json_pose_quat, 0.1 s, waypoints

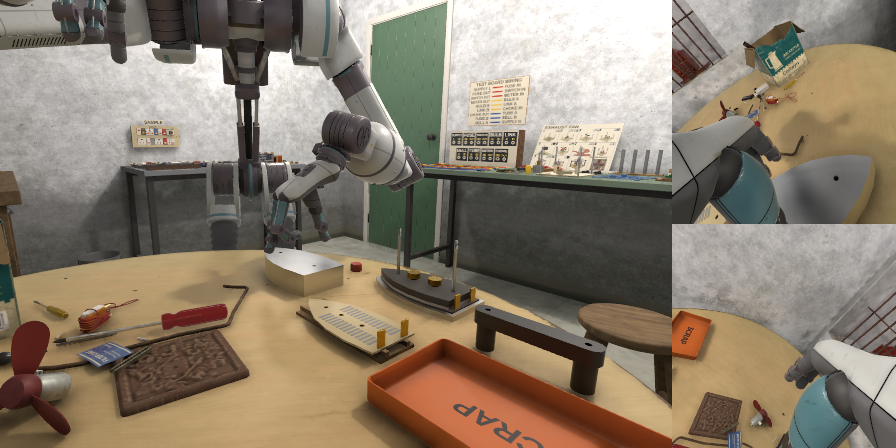R 613 -212 423, 0 0 -100, 100 0 0, 119, tips 21 -14 152, 30 130 154, 6 130 155. L 442 70 87, -1 0 -100, -43 90 0, 92, tips 21 14 152, 24 -126 154, 6 -70 130. Base. Camera 1236 -54 291, -95 25 -21, 25 97 0
{"right": {"position": [0.613, -0.212, 0.423], "rotation": [0.001, 0.707, 0.707, -0.001], "gripper": 0.119, "thumb": [0.021, -0.014, 0.152], "index": [0.030, 0.130, 0.154], "middle": [0.006, 0.130, 0.155]}, "left": {"position": [0.442, 0.070, 0.087], "rotation": [0.005, 0.221, -0.975, -0.001], "gripper": 0.092, "thumb": [0.021, 0.014, 0.152], "index": [0.024, -0.126, 0.154], "middle": [0.006, -0.070, 0.130]}, "base": [0.000, 0.000, 0.000]}

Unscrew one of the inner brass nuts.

{"right": {"position": [0.613, -0.211, 0.424], "rotation": [0.000, 0.707, 0.707, 0.000]}, "left": {"position": [0.441, 0.070, 0.087], "rotation": [0.002, 0.226, -0.974, -0.002], "gripper": 0.084, "thumb": [0.022, 0.014, 0.152], "index": [0.022, -0.129, 0.153], "middle": [0.009, -0.054, 0.094]}}
